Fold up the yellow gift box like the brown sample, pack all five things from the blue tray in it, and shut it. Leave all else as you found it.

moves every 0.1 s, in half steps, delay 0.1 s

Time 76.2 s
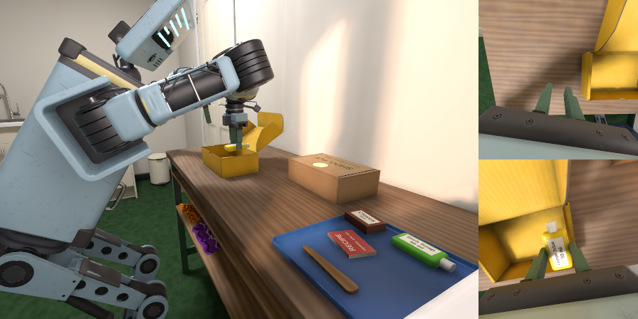C515 R497546470500600500544500410056e505485394 L461533540515599508521504402024e389496575

R548508375498502501500e512512376
R549510377e502514377
R552508380500502500500e492516377
R554506380
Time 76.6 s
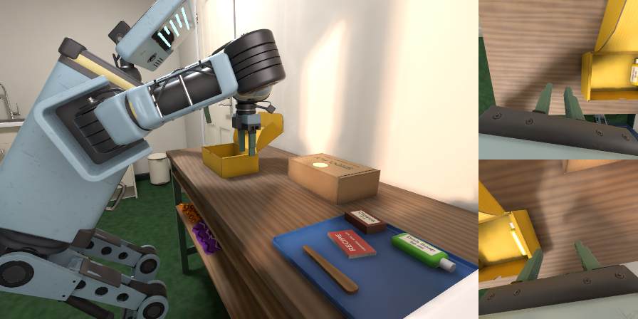C515 R507548444500600501543501409062e506488367 L461533540516599508521504402024e389496575

R556506379
R554506380497502500500
R554506380e462526404
R556506382e458524411
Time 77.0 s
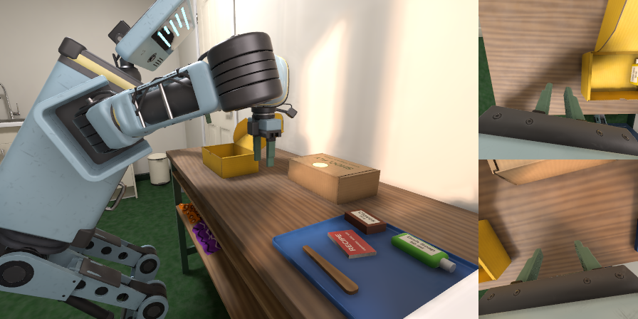C515 R519549417500600500542500409062e499494343 L461533540515599508521504402024e389496575

R556504382500502500500
R556504382
R556506382499502498500
R557506381499502498500
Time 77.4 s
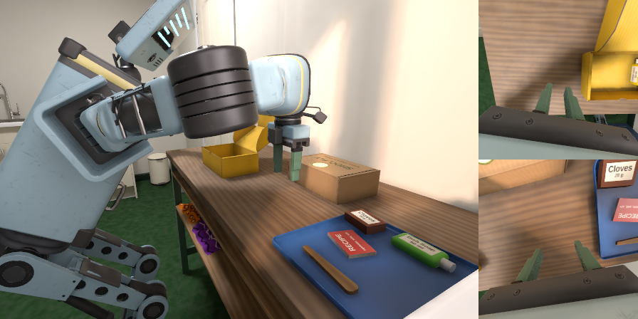C515 R529550394500600501541501409062e492500330 L461533539515599508521504402024e389496575

R556506379
R556506382e468518467
R556504382499502498500e475512476
R557504381e480510482
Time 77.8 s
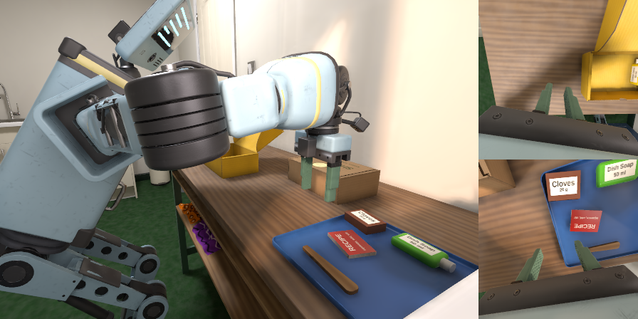C515 R542552365500600501540501408062e482507319 L461533540516598508521504402024e389496575

R557506381497502500500e490506490
R557504381
R557504381499502498500
R557504383499502498500
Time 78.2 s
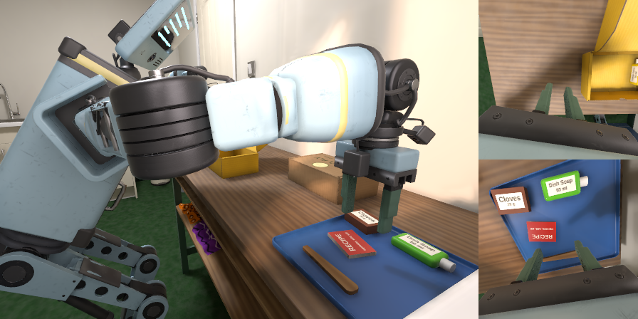C515 R554553338500600501538501408062e481508318 L461533540515599508521504402024e389496575

R553504392
R549504403
R537502428e531488531
R520500468e518490519
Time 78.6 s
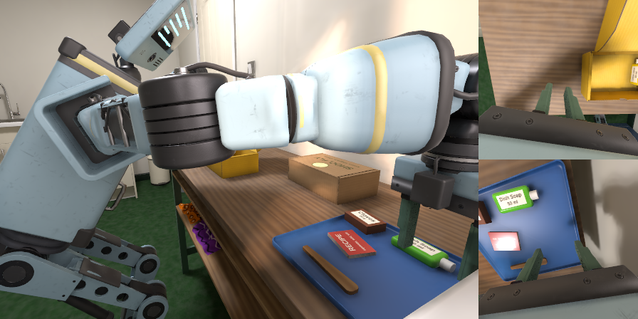C515 R563554317499600501538501407062e487506323 L461533539515599508521504402024e389496575

R509498495e506492508
R504498502499502498500
hold
hold
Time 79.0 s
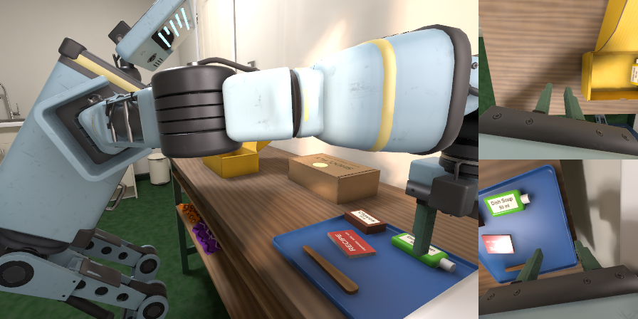C515 R564554316500600500537500407062e487505324 L461533540515599508521504402024e389496575

hold
hold
R501500502
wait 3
R514502535500470500500
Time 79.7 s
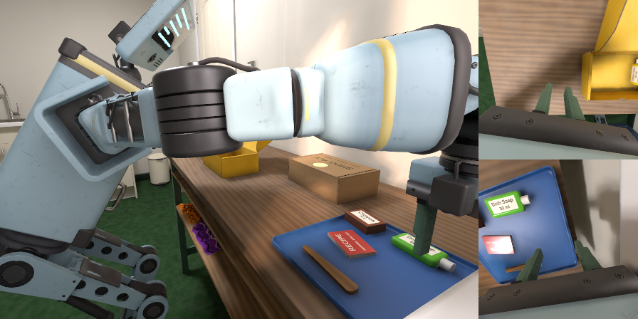C515 R564554317500600500537500407062e488505324 L461533540515599508521504402024e389496575

R527502568500440500500
R530500571498422501500
R524500558500416503500
R521500550501412502500
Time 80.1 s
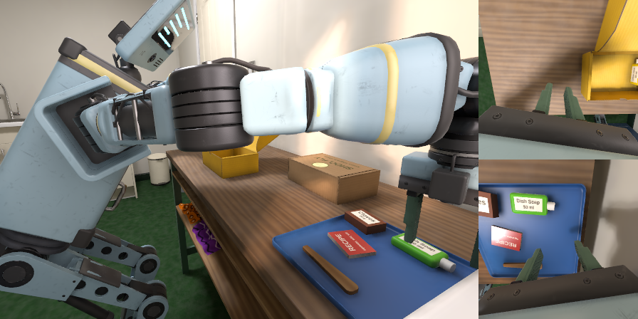C515 R569554329500600499574500433062e493504331 L461533540515599508521504402024e389496575

R521500550501410502500e519494529
R521500550500410500500e519494529
R522500552500412500500e518496532
R519502549500412500500e521496532
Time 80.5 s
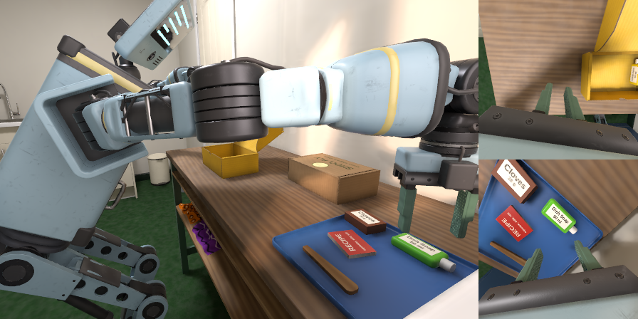C515 R574554340500600500600500493062e498504337 L461533540515599508521504402024e389497575

R520498546500416500500
R511500530500446500500
hold
hold
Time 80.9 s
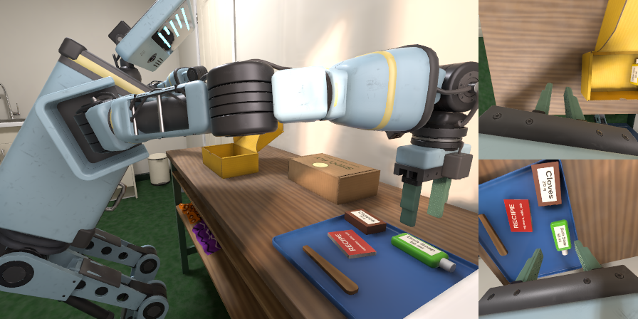C515 R577554347500600499591500541062e500503342 L461533540515599508521504402024e389496575

hold
hold
hold
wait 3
R510534502500506500497
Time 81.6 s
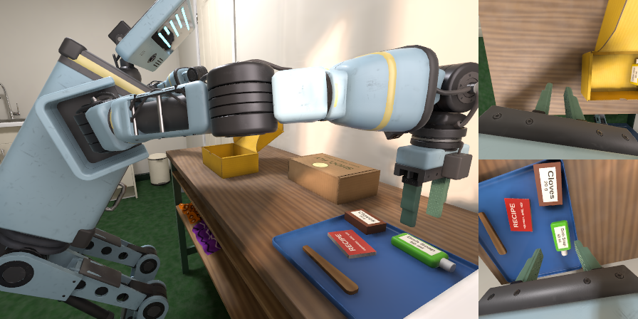C515 R577554347500600500591500540062e500503342 L461533540515599508521504402024e389496575

R518566503500510500500
R515574503501506502497
R507560502
R501534502
